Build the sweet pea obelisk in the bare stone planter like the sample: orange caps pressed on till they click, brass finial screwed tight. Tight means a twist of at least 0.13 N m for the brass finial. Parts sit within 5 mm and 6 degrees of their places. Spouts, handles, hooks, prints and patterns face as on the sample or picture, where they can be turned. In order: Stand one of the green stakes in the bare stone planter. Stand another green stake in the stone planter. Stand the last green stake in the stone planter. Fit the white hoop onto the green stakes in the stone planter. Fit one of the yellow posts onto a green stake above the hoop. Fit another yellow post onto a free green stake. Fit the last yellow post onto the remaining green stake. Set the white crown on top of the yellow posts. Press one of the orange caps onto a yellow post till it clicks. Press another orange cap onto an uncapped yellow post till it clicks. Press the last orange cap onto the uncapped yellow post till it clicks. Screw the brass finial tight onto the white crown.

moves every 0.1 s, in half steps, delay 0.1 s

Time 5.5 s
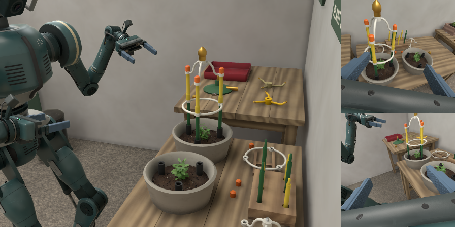C525 R408604474558520579581495442110e306622430 L469590584567536435428508431110e393633629

hold
B503501503
B511505511
B523511521
B535518532
B544523541
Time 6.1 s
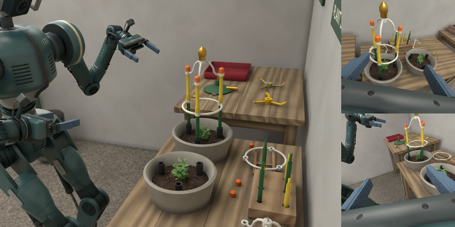C525 R421604476554520582584495446110e322622427 L475590590571536439432508427110e397633631

B550526548
B555528552
B558530555
B557530555
B555529553
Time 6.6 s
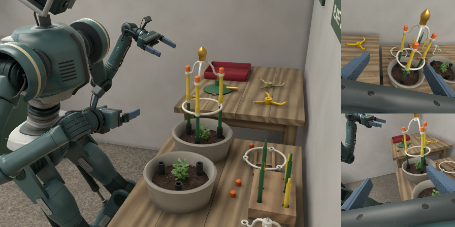C525 R465604492537520591593495464110e377622424 L496590614581536453448508415110e411633639

B550527548
B544523542
B534517533
B524512524
B513506512
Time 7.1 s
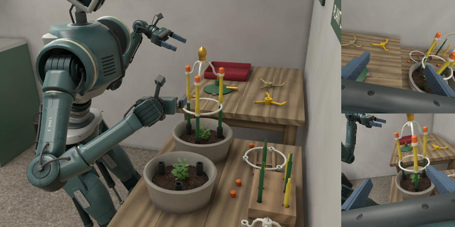C525 R494604509523520595597495477110e417622429 L508590634587536465460508409110e421633646

hold
hold
hold
hold
hold
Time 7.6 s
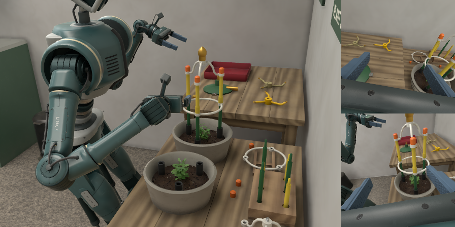C525 R495604509523520595597495478110e418622430 L508590635587536466461508408110e421633647

hold
hold
R515508490495504504496
R532518477488510509488
R550526462483516513500
R561532453480520516492
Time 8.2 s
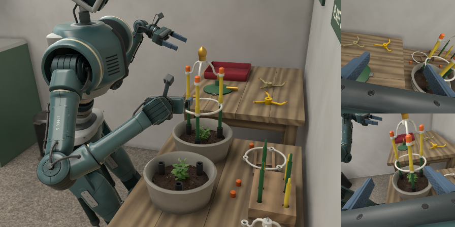C525 R500607506526526593596498473098e421619427 L509590635587536466461508408110e421633647

R568538448477522518500
R569540446475522518492
R569538446475522518500
R570538443475522518492
R570536443475524518500
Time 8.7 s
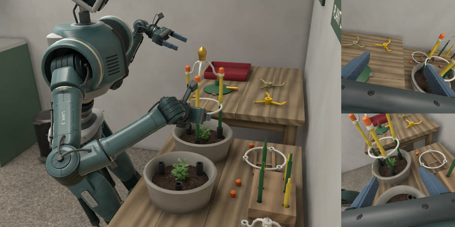C525 R516616494536548580590505457083e429613424 L509590635587536466461508408110e421633647

R568536444475524518492
R568538442475522518500
R568538442476522520492
R566538444475524518500
R566538444475524518492
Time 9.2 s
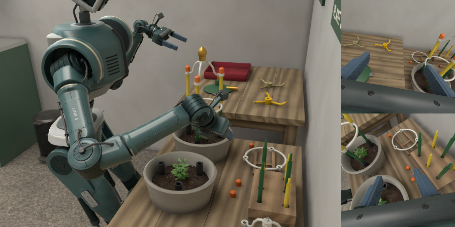C525 R537626477540573556576508436058e447609426 L509590635587536466461508408110e421633647

R565542445475522518500
R564544450477522518493
R558546456477522518500
R551546465478520515497
R539538474483514511500
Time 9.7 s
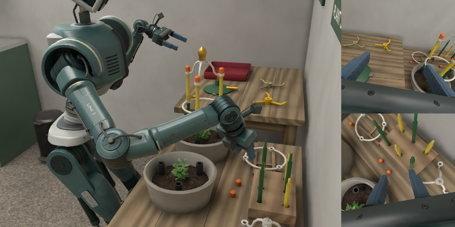C525 R552637465536587533562504422043e460606432 L509590635587536466461508408110e421633647

R526528484488510507500
R512516493
R504506500498502501500
hold
hold
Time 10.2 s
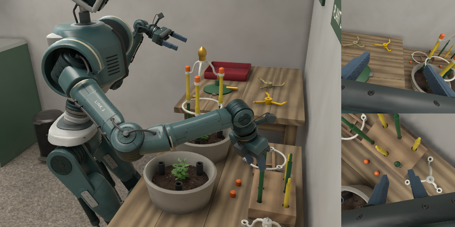C525 R558643461533592522555500417040e467605437 L509590635587536466461508408110e421633647

R506516504500500500497
R514536508500500500492
R520554512
R523560515500500500497
R520556514
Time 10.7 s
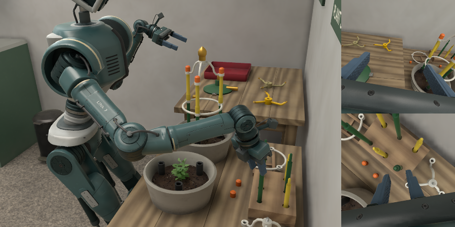C525 R561651462532592522555500417029e470608441 L509590635587536466461508408110e421633647

R517546511500500500497
R514536508
R512528508
R506516504
hold
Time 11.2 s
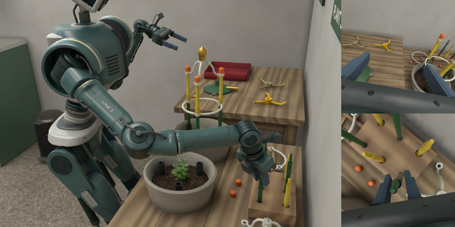C525 R565662465532592522555500417026e473610446 L509590635587536466461508408110e421633647

hold
R500500500498500501474
hold
R500500500500500500500
hold
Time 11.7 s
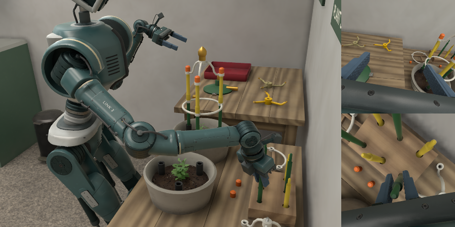C525 R565662465532592521555500417014e473610446 L509590635587536466461508408110e421633647

hold
hold
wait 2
R502476499
R500450500e502490493
R498434501
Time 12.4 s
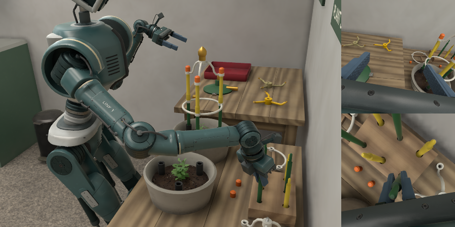C525 R566659465532592521555500417013e473609445 L509590635587536466461508408110e421633647

R489436500
R467436498
R439436498500498500500
R416440498502496499500
R405446498502494499500
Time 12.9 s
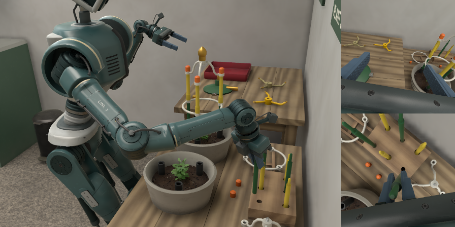C525 R556642465533592521556499417013e464606435 L509590635587536466461508408110e421633647

R397454501501492502500
R394460502501492502500
R391468506501492502500
R390474508503492501500
R388484511503492501500
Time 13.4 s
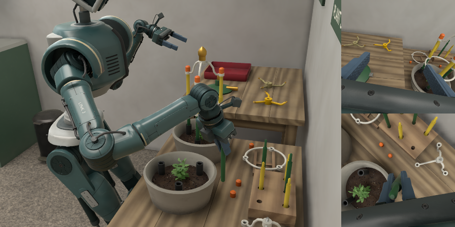C525 R528631465531592523561499421013e443601421 L509590635587536466461508408110e421633647

R388494511501492502500
R391504512501492502500
R397510512
R418512510
R441512508500498500500
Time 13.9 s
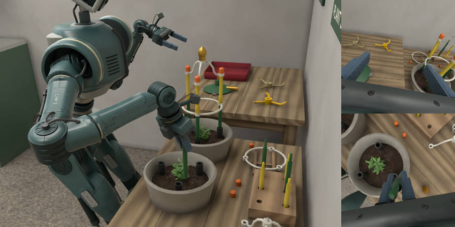C525 R500631468530592525565500424013e420583412 L509590635587536466461508408110e421633647

R469508503
hold
hold
hold
R512506510
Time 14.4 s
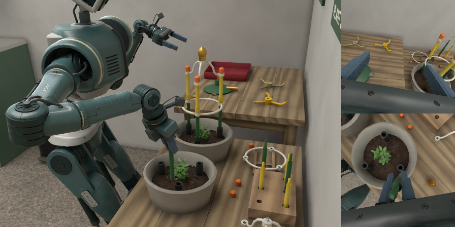C525 R495632468529592525565500424013e417577411 L509590635587536466461508408110e421633647

R524514517501500502500
R526522518
R521526515
R510526509e513540512
R501522504e503522507
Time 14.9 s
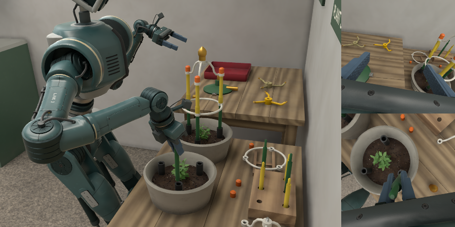C525 R499636472528592526566501425013e423590413 L509590635587536466461508408110e421633647

R500520500e499508503
R500522500
R500530500
R500538500
R500542500
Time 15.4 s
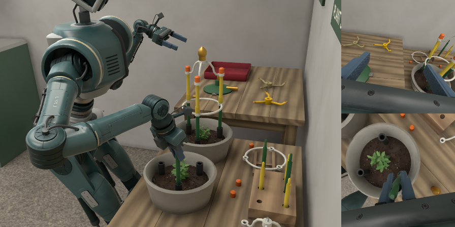C525 R500643472529592525565500424013e423594414 L508590635587536466461508408110e421633647

R498542501
R498538501
R500532500
R501520502
hold
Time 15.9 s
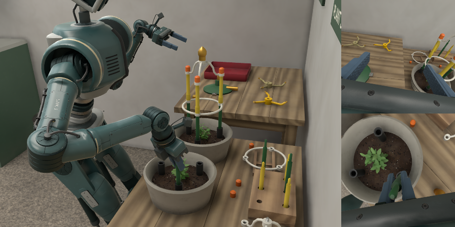C525 R500650472529592525566500424013e422597415 L508590635587536466461508408110e421633647

R500514500501500502500
hold
hold
R498510501
R498504501501500502510
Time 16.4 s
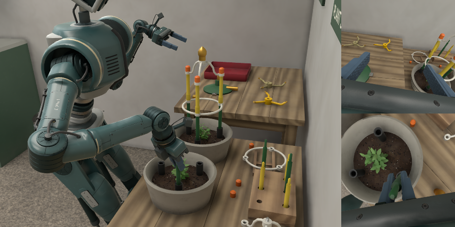C525 R500650472529592525566500425013e423597415 L508590635587536466461508408110e421633647

R498504501501500502509
hold
R500498500
R500496500500500500503
R501486497
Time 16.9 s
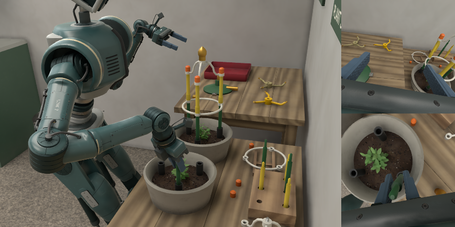C525 R499651472528593526566501425025e423597415 L509590635587536466461508408110e421633647

R504476499499502498512
R523462508499506498500
R547450521501510497506
R568444527501516497500
R581444531502522495500
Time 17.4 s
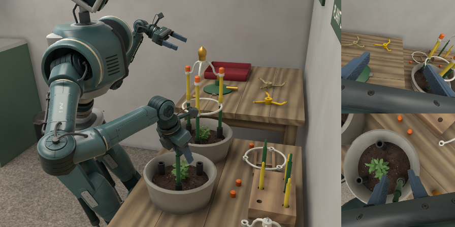C525 R508640476531592524560500420040e432603418 L509590635587536466461508408110e421633647

R590448528502526495500
R594454522502530495500
R597468512502532493500
R597486501501532491500
R594508489502532493500
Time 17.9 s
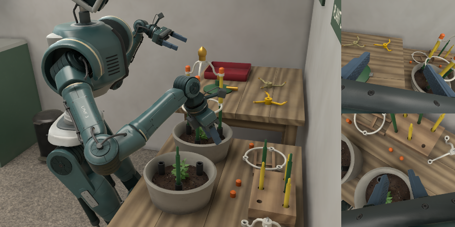C525 R533630480541590515537499407040e454610430 L509590635587536466461508408110e421633647

R594524477502532493500
R594540470501532491500
R591548469501532491500
R593550475502532493500
R596544482502528493500
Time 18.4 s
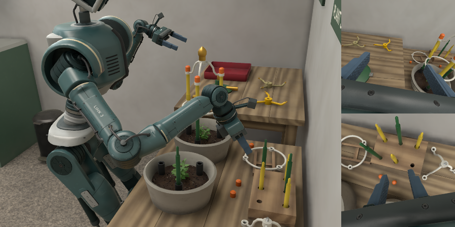C525 R558639474549587503507500400040e466613441 L508590635587536466461508408110e421633647

R597532495502522493500
R591520503500518494500
R574512508500512496500
R552506506499506498500
R527502503499502498500
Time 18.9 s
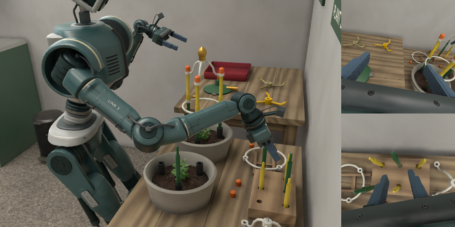C525 R579644475552585497493500400040e479609456 L509590635587536466461508408110e421633647

hold
hold
hold
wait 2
R499502498
hold
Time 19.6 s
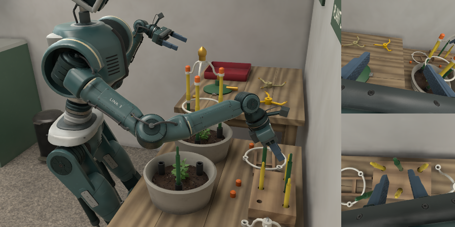C525 R580644475553585496493500400040e480609456 L509590635587536466461508408110e421633647

hold
hold
R510516498500500500497
R521532498500500500492
R532546499
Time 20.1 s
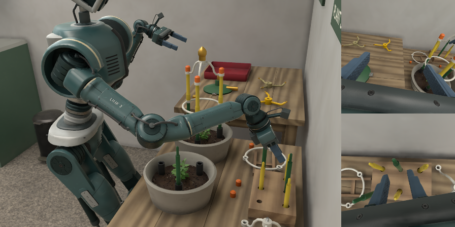C525 R582647475553585497493500400032e481609458 L509590635587536466461508408110e421633647

R536554499500500500497
R532552499
R527542498500500500497
R521532498
R515526501
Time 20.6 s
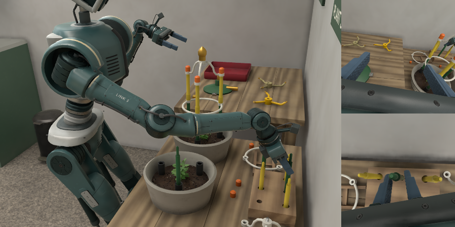C525 R590658474552585497493500400026e486606467 L509590635587536466461508408110e421633647

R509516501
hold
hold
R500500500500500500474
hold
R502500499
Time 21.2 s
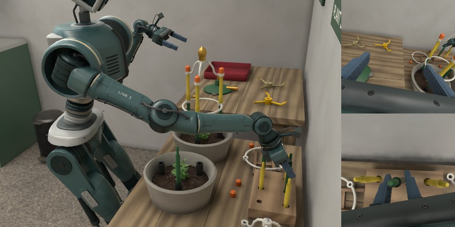C525 R591661474552585497493500400022e488604471 L509590635587536466461508408110e421633647

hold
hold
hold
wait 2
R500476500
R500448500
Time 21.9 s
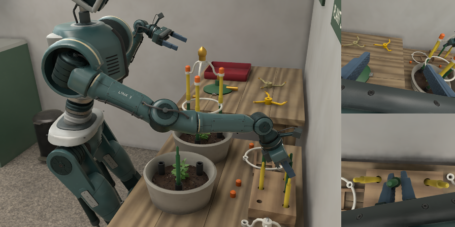C525 R592661474552585497493501400013e488604471 L509590635587536466461508408110e421633647

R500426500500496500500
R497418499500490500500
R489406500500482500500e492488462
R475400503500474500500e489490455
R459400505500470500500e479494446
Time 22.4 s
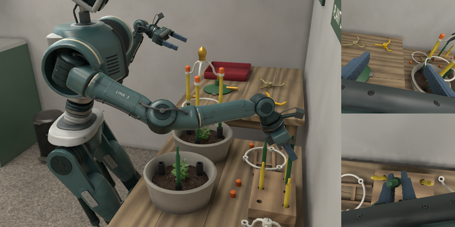C525 R590639474553585502503500400014e486601461 L509590635587536466461508408110e421633647

R444408504500468500500
R427420505501468502500
R417432506501466502500
R407442508503464501500
R400450508503464501500
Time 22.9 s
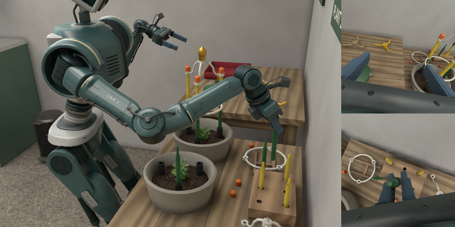C525 R572617476550585517532500405013e477601444 L509590635587536466461508408110e421633647

R397460510501462502500
R395466511501462502500e450508455
R392474509501462502500e447510458
R388480511501462502500
R387484513501460502500
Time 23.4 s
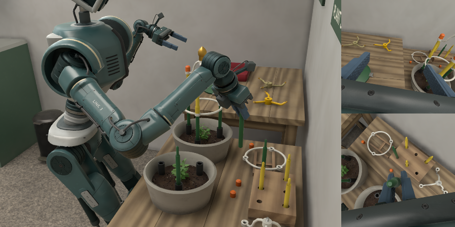C525 R544608478542585533562500421013e462603431 L509590635587536466461508408110e421633647

R387490513501460502500
R387496513501462502500
R385500514503462501500
R386506516503462501500e428500470
R387514518501464502500
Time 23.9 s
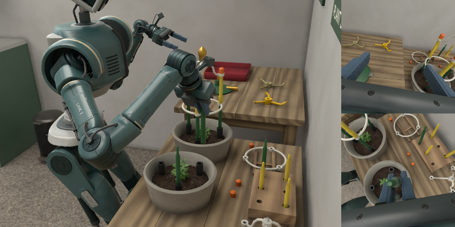C525 R517606481530585544583499444013e448602423 L509590635587536466461508408110e421633647

R390526521501464502500
R395534523501466502500
R409548524501468502500
R425560527501472502500e437506497
R449570528503474501500
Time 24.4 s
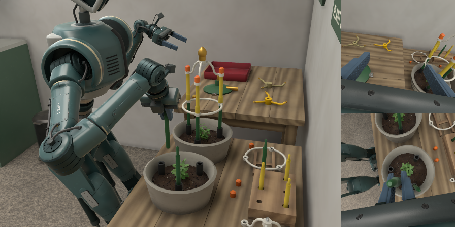C525 R487615487513585551597500476013e425601417 L508590635587536466461508408110e421633647

R472572528502476499500
R493564522500482500500
R504548516500488500500
R505526509500494500500
R501510504
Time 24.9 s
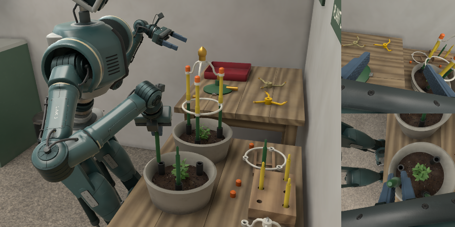C525 R482631493504584553600500493013e423608420 L509590635587536466461508408110e421633646

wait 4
R500498500
hold
hold
hold
R504504526
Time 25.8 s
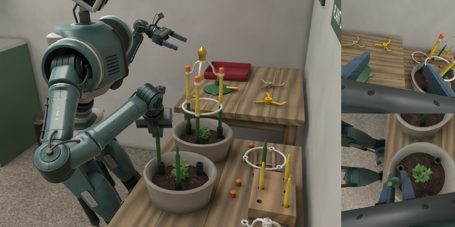C525 R482631493504585553600500493013e423608420 L509590635587536466461508408110e421633646

R506512554498500501500
R506520560
R505526545
R501526525
R501524508500500500500
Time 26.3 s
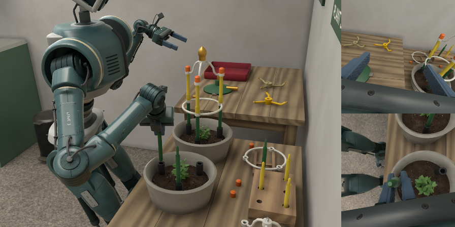C525 R483637505503585552600500493013e431617427 L509590635587536466461508408110e421633647

R500526500
R499530498
R499540498
R500550500
R500550500
